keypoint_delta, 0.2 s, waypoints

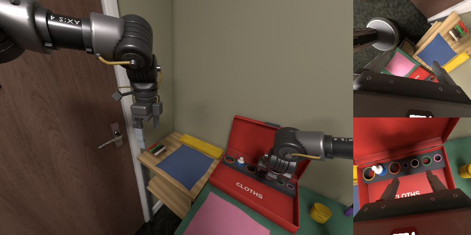R 427 498 426, 36 82 45, 78 0 -62, 72. L -90 249 374, 0 100 0, 22 0 98, 110. Base. Camera 612, 0 45 89, 100 0 0

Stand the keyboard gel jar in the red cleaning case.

R537500461501501498500501498 L500500500 B500500500
